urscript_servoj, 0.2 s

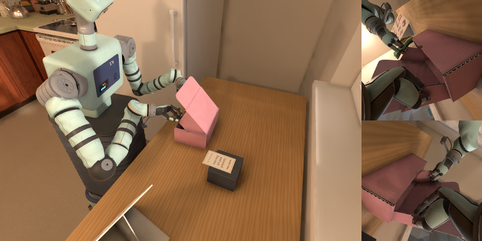R joints 47 33 -70 131 -3 -88 24, 442 -3 917, 94 -19 -29, 23 97 11, 4, tips 10 23 104, 17 38 104, 3 41 102. L joints 5 13 4 130 69 -61 -90, 487 188 912, 96 2 -28, -4 100 -7, 0, tips 12 -27 103, 17 -36 103, 3 -38 102. Torso joints 213. Base. Camera 676 -692 1497, -24 73 -63, 95 30 -2
servoj([0.8212, 0.5747, -1.2266, 2.2854, -0.0608, -1.5279, 0.4176]) # right
rq_move(241) # right
set_thumb([0.010, 0.023, 0.104]) # right
set_index([0.017, 0.038, 0.104]) # right
set_middle([0.003, 0.041, 0.102]) # right
servoj([0.0808, 0.2332, 0.0628, 2.2640, 1.2049, -1.0674, -1.5684]) # left
rq_move(255) # left
set_thumb([0.012, -0.027, 0.103]) # left
set_index([0.017, -0.036, 0.103]) # left
set_middle([0.003, -0.038, 0.102]) # left
set_torso([0.213])
set_base([0.000, 0.000, 0.0000])

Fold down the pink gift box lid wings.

servoj([0.7669, 0.5441, -1.2447, 2.3519, -0.0741, -1.6472, 0.4177]) # right
rq_move(180) # right
set_thumb([0.012, 0.018, 0.104]) # right
set_index([0.018, 0.056, 0.106]) # right
set_middle([0.003, 0.054, 0.105]) # right
servoj([0.0808, 0.2316, 0.0613, 2.2633, 1.2018, -1.0675, -1.5687]) # left
set_thumb([0.017, -0.061, 0.085]) # left
set_index([0.014, -0.015, 0.088]) # left
set_middle([0.004, -0.032, 0.098]) # left
set_base([0.000, 0.000, 0.0002])
